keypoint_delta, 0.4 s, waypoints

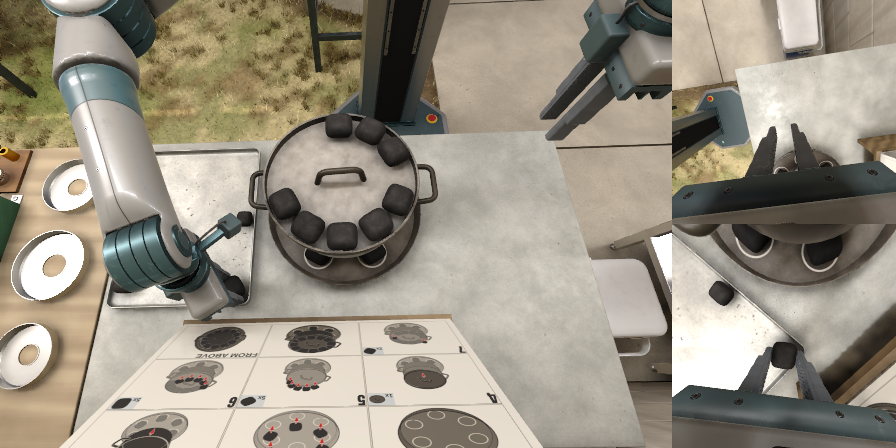R -222 598 91, 0 100 -1, 55 0 -83, 43. L 313 400 304, 0 100 0, 2 0 -100, 27. Camera 1426, -3 94 34, 100 3 0

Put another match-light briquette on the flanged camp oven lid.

R503452506503499497498499505 L500500500
